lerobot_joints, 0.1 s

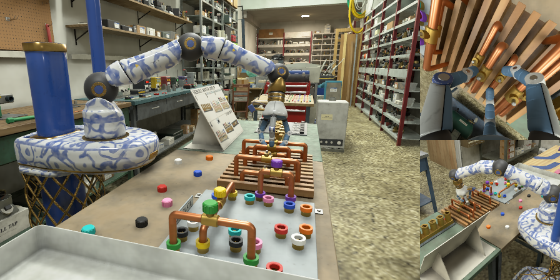R joints -29 60 -13 54 -7 74 -66, 631 157 71, 0 -34 -94, 0 94 -34, 49, tips 0 -32 146, 28 16 147, -28 16 147. Torso joints 591. Base. Camera 734 -857 338, -30 92 -24, 95 31 -1
{"j1.pos": -28.8, "j2.pos": 60.3, "j3.pos": -13.2, "j4.pos": 54.0, "j5.pos": -7.2, "j6.pos": 73.8, "j7.pos": -66.2, "grip.pos": 34, "thumb_x.pos": 0.0, "thumb_y.pos": -32.4, "thumb_z.pos": 146.4, "index_x.pos": 27.9, "index_y.pos": 16.4, "index_z.pos": 146.7, "middle_x.pos": -27.9, "middle_y.pos": 15.9, "middle_z.pos": 146.7, "t1.pos": 591.3, "forward.pos": 0.0, "left.pos": 0.0, "turn_left.pos": 0.0}

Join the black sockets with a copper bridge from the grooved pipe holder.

{"j1.pos": -29.0, "j2.pos": 61.1, "j3.pos": -13.0, "j4.pos": 53.7, "j5.pos": -7.1, "j6.pos": 73.2, "j7.pos": -65.8, "grip.pos": 34, "thumb_x.pos": 0.0, "thumb_y.pos": -31.9, "thumb_z.pos": 146.9, "index_x.pos": 28.2, "index_y.pos": 16.5, "index_z.pos": 146.8, "middle_x.pos": -28.3, "middle_y.pos": 15.9, "middle_z.pos": 147.0, "t1.pos": 591.4, "forward.pos": -0.1, "left.pos": 0.0, "turn_left.pos": 0.0}
